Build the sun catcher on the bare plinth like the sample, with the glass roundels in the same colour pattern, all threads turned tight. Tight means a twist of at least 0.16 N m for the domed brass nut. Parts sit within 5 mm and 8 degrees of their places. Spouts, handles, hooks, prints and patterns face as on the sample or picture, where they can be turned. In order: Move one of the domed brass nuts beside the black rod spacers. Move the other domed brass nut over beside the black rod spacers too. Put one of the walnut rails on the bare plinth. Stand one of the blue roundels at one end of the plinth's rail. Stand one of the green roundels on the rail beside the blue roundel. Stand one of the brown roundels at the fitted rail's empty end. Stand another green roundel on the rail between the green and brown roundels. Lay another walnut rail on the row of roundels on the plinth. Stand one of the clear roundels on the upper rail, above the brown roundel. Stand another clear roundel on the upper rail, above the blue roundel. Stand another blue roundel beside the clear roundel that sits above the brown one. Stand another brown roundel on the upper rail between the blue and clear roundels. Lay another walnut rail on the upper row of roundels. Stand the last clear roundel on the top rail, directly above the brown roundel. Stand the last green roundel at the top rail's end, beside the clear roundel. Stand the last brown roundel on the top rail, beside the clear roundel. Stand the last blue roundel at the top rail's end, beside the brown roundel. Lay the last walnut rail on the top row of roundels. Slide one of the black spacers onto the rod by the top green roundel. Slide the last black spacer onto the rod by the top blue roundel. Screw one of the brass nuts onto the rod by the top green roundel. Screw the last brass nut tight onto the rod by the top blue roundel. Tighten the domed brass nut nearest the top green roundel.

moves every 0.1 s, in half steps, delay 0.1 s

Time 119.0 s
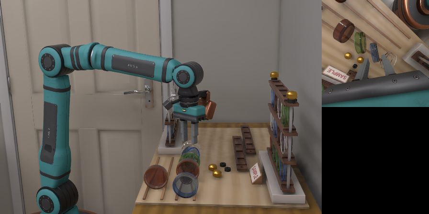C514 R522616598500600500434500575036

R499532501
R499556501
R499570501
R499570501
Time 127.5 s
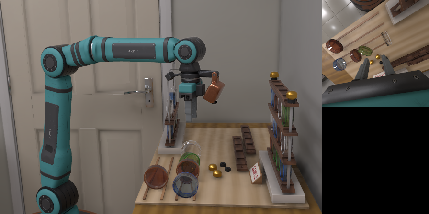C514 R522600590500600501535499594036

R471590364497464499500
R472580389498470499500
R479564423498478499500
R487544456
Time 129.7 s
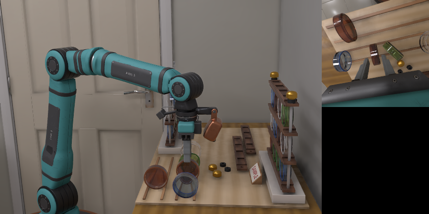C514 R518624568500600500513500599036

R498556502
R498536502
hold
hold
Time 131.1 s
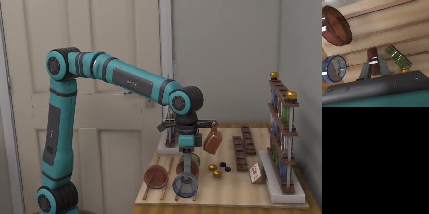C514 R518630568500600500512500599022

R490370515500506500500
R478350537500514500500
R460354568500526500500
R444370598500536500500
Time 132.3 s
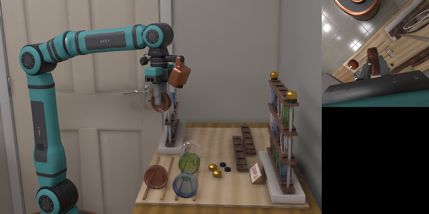C514 R496581616500600499565500576022

R479436663501554501500
R493444664501558501500
R513460662502568501500
R538482657503578499500
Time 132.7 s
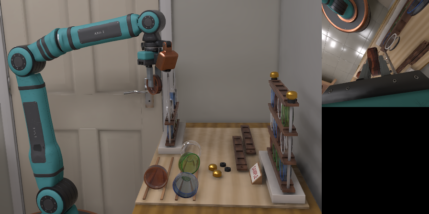C514 R493571642500600499585501553022

R562518639503586499500
R583560614503588499500
R582598580502576501500
R562622549502554500500
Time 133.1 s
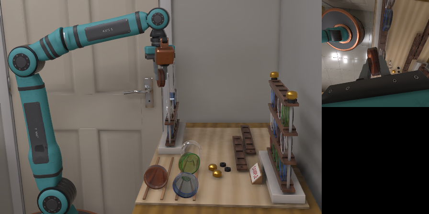C514 R503575663500600499600500508022

R535618523502530500500
R514596509500514498500
R504562502
hold
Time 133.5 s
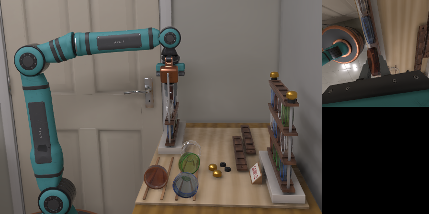C514 R509593668500600500599500489022

hold
hold
hold
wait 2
R498498498
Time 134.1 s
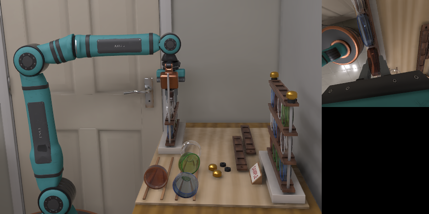C514 R509596668500600500599500489022

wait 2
R496506498
R496514498
R496520498
R498520498
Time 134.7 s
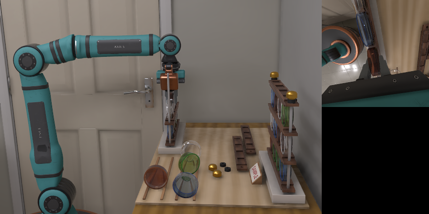C514 R509598668500600500599500489022

R498516500
R498512500
hold
hold
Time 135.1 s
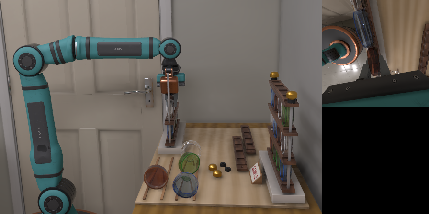C514 R509601668500600500599500489022

hold
hold
R498498500502500500519
hold
hold
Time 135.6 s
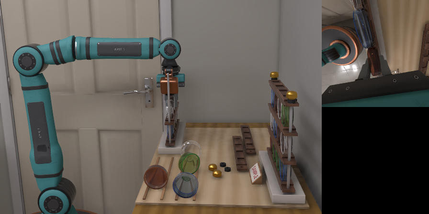C514 R509601668500600500599500489041

hold
R498490498
R498474498
R498444498
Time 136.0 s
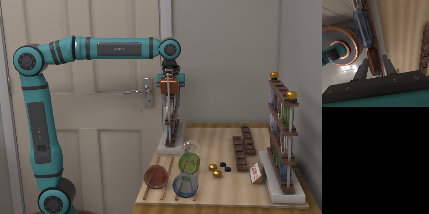C514 R509600668500600501599500489041

R498410500
R506394503
R519402508
R550436519
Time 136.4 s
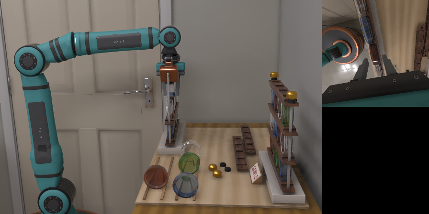C514 R510585668500600500599500489041

R588478531500502500500
R621520537
R643552536
R650570529500502500500
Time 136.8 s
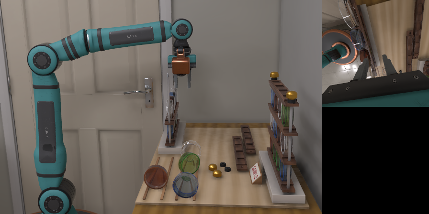C514 R527585673500600500599500488041

R653578520
R653582514
R653582511
R652584509
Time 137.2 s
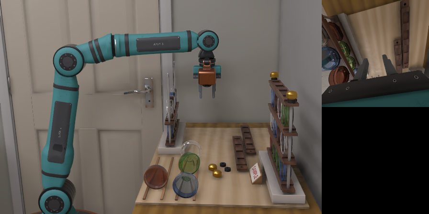C514 R552598676499600500599501488041

R652584509
R646584506500502498500
R636582505
R611574504
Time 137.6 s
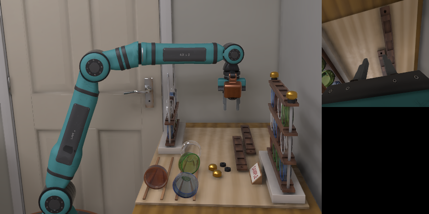C514 R577612677499600500599501487041

R577558502
R544538500
R518518500
hold
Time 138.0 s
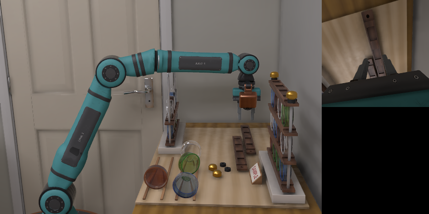C514 R587621678500600500599500487041

hold
hold
R498508498
R498520498
R498542498
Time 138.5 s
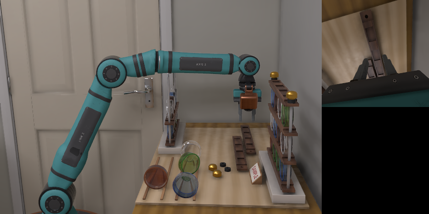C514 R588622678500600500599500487041

R498560500
R498566500
R498564500
R498552498
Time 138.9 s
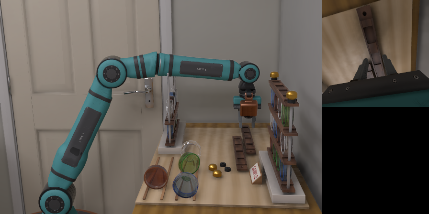C514 R588631678500600500599500487041

R496540499
R496524499
hold
R498500498
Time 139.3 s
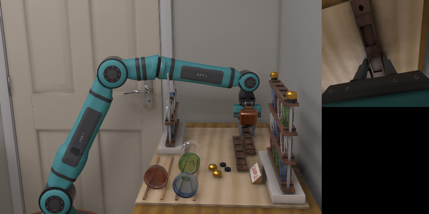C514 R588638678500600500599500487041

hold
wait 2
R498498500500500500460
hold
hold
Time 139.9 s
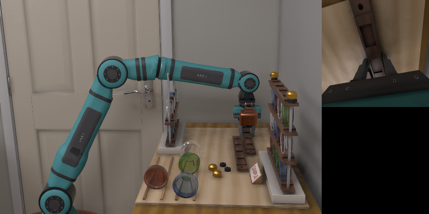C514 R588638678500600500599500487034

hold
R498494498
R498480498
R494458499
R476420501
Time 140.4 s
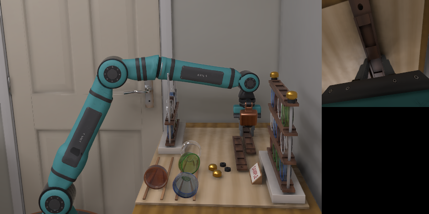C514 R588637678500600500599500487035

R454386506
R423364510
R399358516
R383360518500498500500
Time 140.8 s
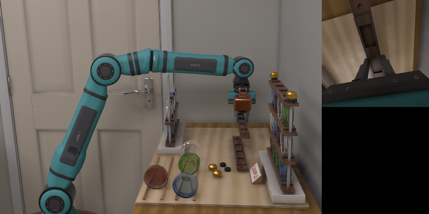C514 R578618679500600500599500487035

R373362519
R369366520
R367368519500498502500
R367368519
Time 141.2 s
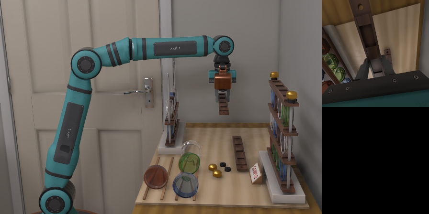C514 R557596683501600500599499487035

R369368519
R367368518
R367368518500498500500
R365370519
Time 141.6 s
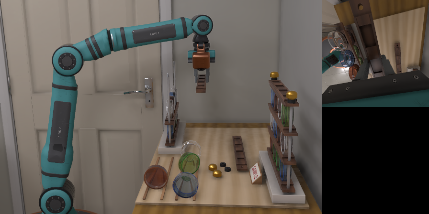C514 R536575686500600500599500488035

R367376518
R379398516
R397428514500498502500
R429470510
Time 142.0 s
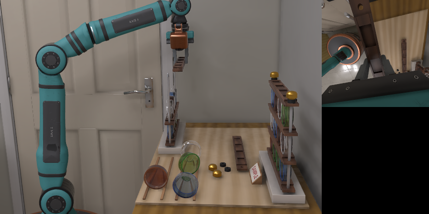C514 R516557689501600500599499489035

R458502505
R482514502
hold
hold
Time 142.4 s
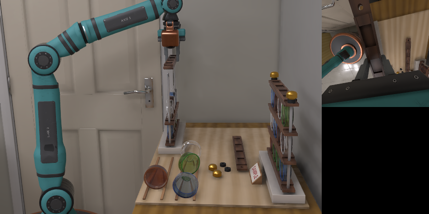C514 R511558690500600500599500489035

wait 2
R498500500
R498504500
R498512500
R496516498
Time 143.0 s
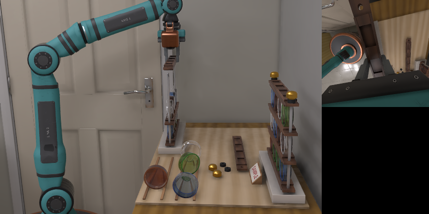C514 R511559690500600500599500489035

R496518498
R498518498
R498518498
R498518498
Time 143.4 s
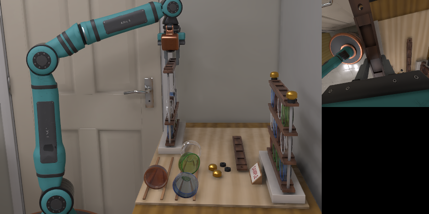C514 R511562690500600500599500489035

R496516498
R496512500
R498508500
R498506500
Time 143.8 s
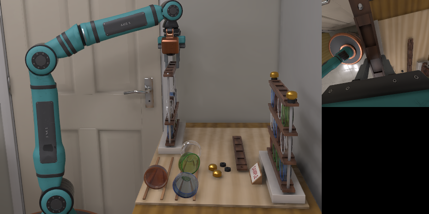C514 R511565690500600500599500489035

R498504498
hold
hold
hold
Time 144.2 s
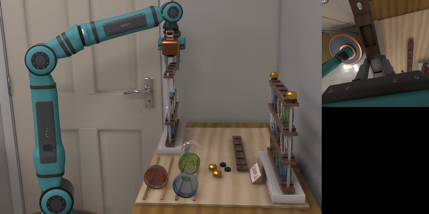C514 R511566690500600500599500489035

R496510500
R496526500
R496548500
R498562498
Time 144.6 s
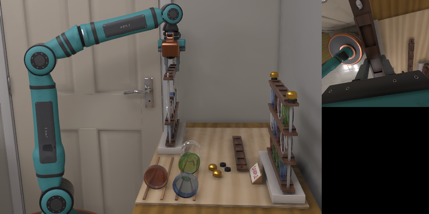C514 R511570690500600500599500489035

R498570498
R498572498
R498570498
R498562498
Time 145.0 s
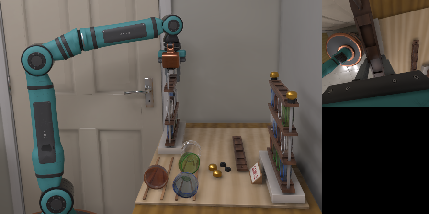C514 R511582690499600500599501489035

R498548498
R496536500
R496524500
R496520500
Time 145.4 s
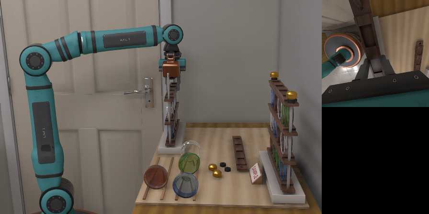C514 R511590690500600500599500489035

hold
hold
hold
R498502498502500500510
R498500498502500500508
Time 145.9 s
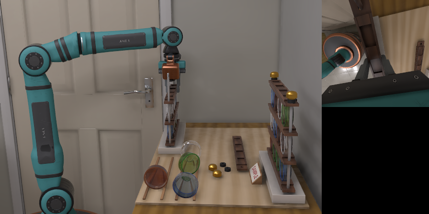C514 R511591690500600500599500489035

hold
R498490500
R498474500
R499456494498498500500
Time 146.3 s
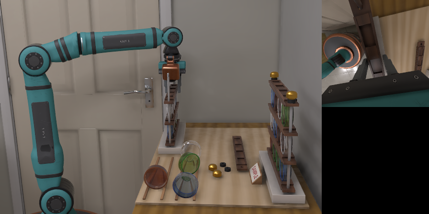C514 R511590690500600501599500489043

R503440472498484500500
R510432441496466500500
R517438398494440499500
R525448363490420498500
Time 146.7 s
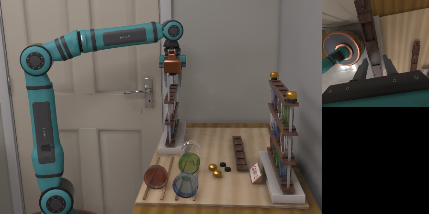C514 R512581684500600500600500500043

R528460341488406495500
R531468331487400494500
R529478329486398491500
R527486329486398489500
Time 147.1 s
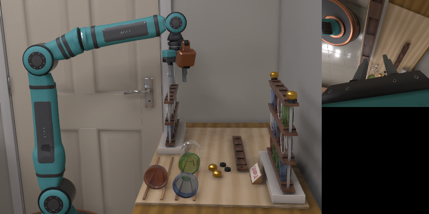C514 R518575660504600495587499550043

R523502330486402486500
R520522332485404484500
R518550340488412482500
R517578353490420480500
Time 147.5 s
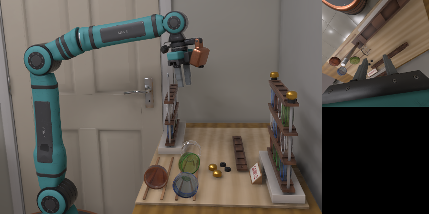C514 R522576632515599493547499588043

R512614387493440484500
R506640422496458489500
R501654459
R499650482
